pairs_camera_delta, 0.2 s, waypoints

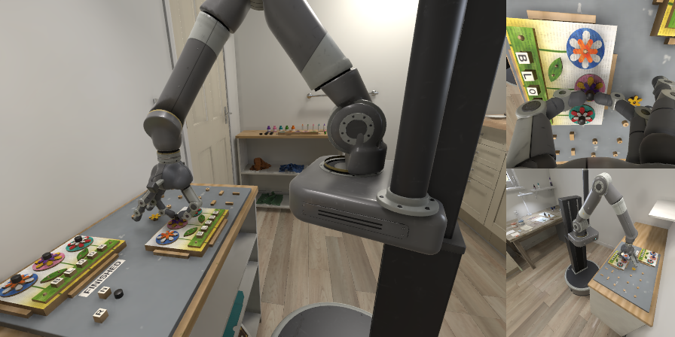R -226 144 684, 0 94 34, -98 -8 21, 12, tips 0 -20 158, 30 110 168, 0 16 160, -30 113 167. Base. Camera 401, -5 -95 -32

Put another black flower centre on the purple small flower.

position x=+0 y=+4 z=+1 grip=-12 thumb thumb_x=+0 thumb_y=+2 thumb_z=-1 index index_x=+0 index_y=+0 index_z=+0 middle middle_x=+0 middle_y=-2 middle_z=-1 ring ring_x=+0 ring_y=+5 ring_z=-4 | base forward=+0 left=+0 turn_left=+0.0
